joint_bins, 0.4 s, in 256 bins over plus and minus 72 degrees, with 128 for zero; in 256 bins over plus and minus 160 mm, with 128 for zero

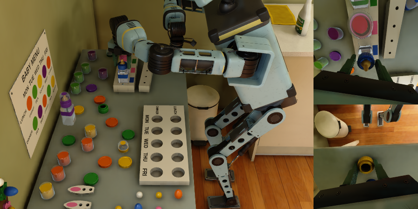R joints 111 39 -96 138 80 -87 89, 320 -132 18, 0 0 -100, -18 98 0, 44. L joints 123 11 -89 70 -85 94 -50, 579 40 125, 0 1 -100, -95 32 1, 57. Torso joints 398. Base. Camera 383 1473 1050, 2 -78 -63, -100 -2 0

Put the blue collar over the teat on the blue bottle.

128 128 128 128 128 128 128 79 129 128 127 128 129 127 208 132 128 128 128 128
